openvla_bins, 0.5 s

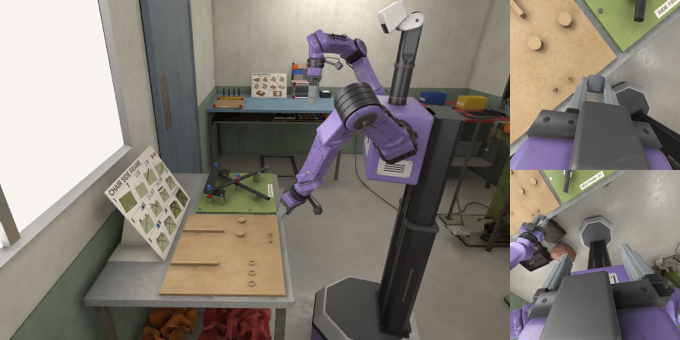R 233 -286 1209, -1 91 41, 27 -40 88, 94. L 110 161 1133, -34 63 70, 76 -26 60, 29. Base. Camera 702, 1 -91 -41

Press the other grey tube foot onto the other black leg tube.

128 128 128 128 128 128 255 118 98 206 154 112 148 2 128 128 128
